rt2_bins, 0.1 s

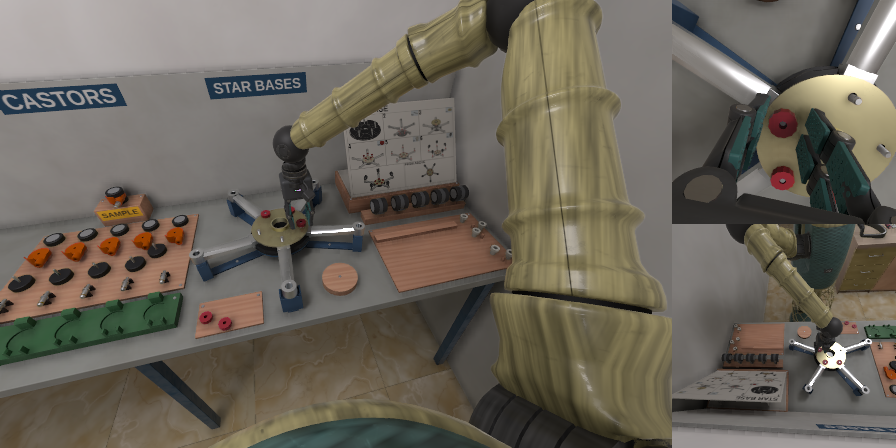R 729 -186 106, 0 -1 -100, 14 99 -1, 40. Base. Head -24 42. Camera 127 -34 624, 68 -30 -66, -40 -91 0

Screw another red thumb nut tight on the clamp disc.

0 128 129 129 129 129 170 164 128 128 128 128 128
